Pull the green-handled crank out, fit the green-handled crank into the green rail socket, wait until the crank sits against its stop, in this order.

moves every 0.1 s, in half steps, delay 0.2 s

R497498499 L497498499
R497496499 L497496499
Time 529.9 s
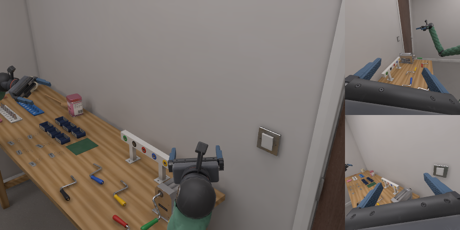C526 R516624455507507600599490494110e471733364 L359644596591507458459536416110e221727603

R497488499e501492502 L497490499e503492503
R497480499e501482502 L497480499e503482501
R497472499e499476503 L497472499e503474501
R497466499e500470504 L497466499e503468501
R497458499e501462504 L497460499e503462503
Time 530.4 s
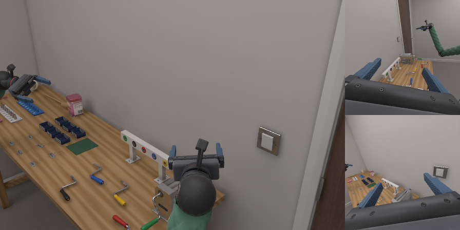C526 R516622454507507599599490494110e471731364 L359641596591507458459536416110e221725604

R497452499e503456501 L497454499e504456505
R497444499e506448500 L497446499e505450507
R497448499e504452500 L496448500e505450507
R497454497e501458502 L496454500e503456503
R497456499e501460504 L497456499e505458502
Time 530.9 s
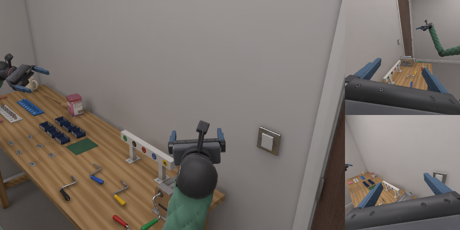C526 R516609455507507599599490494110e472720364 L359629596591507458459536416110e221714604

R497454499e501458504 L497456499e505458502
R497454499e501456502 L497454499e503456503
R497454497e501458502 L497456499e503458503
R497456499e501460504 L497458499e505458502
R497456499e501458504 L497456499e505458502
